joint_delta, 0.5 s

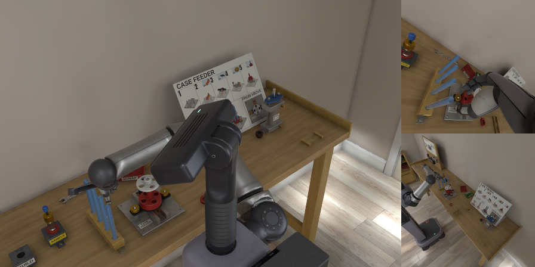R joints 123 9 80 96 -92 -98 112, 461 76 206, 0 0 -100, 87 -50 0, 30, tips 13 18 104, 20 60 105, 5 60 105, -8 34 55. Torso joints 722. Base. Camera -403 395 1079, 63 -49 -60, -63 -78 -3

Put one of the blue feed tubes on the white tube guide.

R514475489484518512507501t499500500i500500500m500500500r500500500 T501 B500500500
